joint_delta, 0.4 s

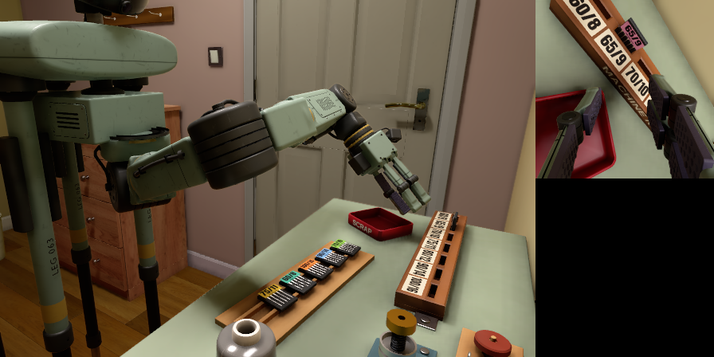R joints 34 110 -77 118 -110 96 41, 743 170 976, 68 -12 -72, 47 -69 55, 45. Torso joints 582. Base. Camera 734 -570 1226, -35 89 -29, 93 37 1

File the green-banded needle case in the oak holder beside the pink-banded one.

R574493571478694525046500 T499 B500500500
